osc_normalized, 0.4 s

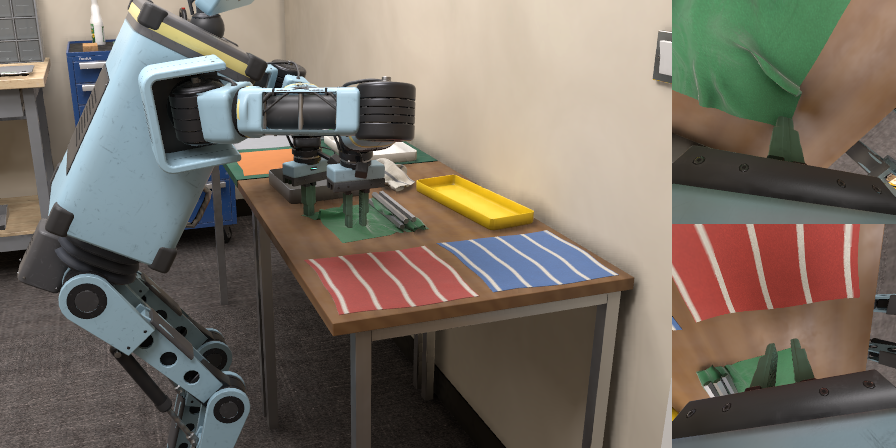R 385 -156 839, -1 0 -100, -100 -4 1, 20. L 346 72 793, 0 -1 -100, -94 -35 0, 0. Base. Camera -106 -1612 1381, 28 90 -34, 95 -30 -1

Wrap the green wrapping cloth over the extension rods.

[0.000, 0.000, 0.000, 0.000, 0.000, 0.000, 0.63, 0.012, 0.002, 0.019, 0.011, 0.006, -0.013, 0.67, 0.000, 0.000, 0.000]
